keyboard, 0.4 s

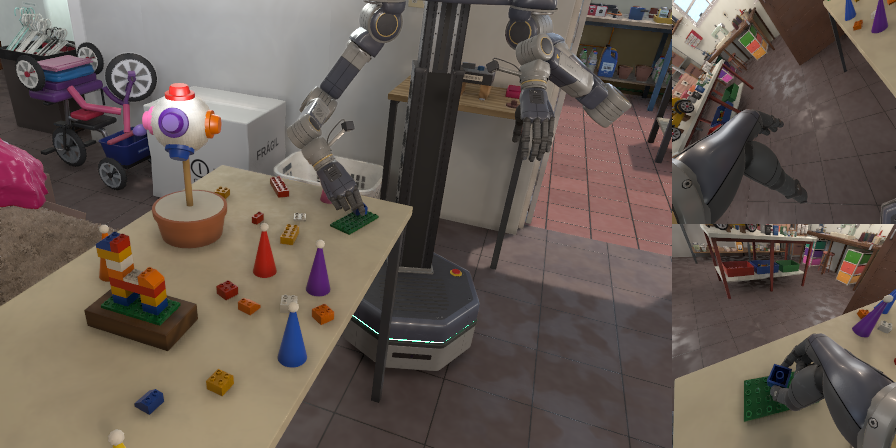R 92 625 1205, 47 87 17, 34 0 -94, 15, tips 15 25 124, 15 66 125, 6 44 66, -10 40 59, -22 40 53. L 481 448 1230, 0 100 1, 5 -1 100, 96, tips 15 12 123, 21 -106 124, 4 -106 125, -13 -107 122, -28 -104 102. Base. Camera 1422, 3 49 87, 100 -5 0

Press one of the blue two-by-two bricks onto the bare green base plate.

R> a12 r2 s12 k4 j13 x15 middle 0 1 -2 ring 0 0 -1 little 0 1 -1
